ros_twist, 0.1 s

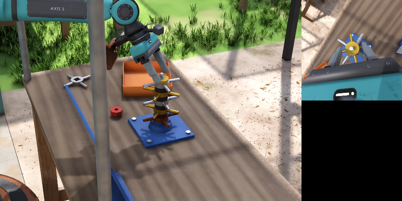R 681 -283 208, 37 -39 -84, -72 -69 0, 61. Camera 103 -1528 951, 34 78 -52, 92 -40 1

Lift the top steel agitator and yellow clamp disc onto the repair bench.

twist: {linear: {x: 0.001, y: -0.001, z: -0.026}, angular: {x: 0.00, y: 0.00, z: 0.00}}
gripper: {position: 0.061}
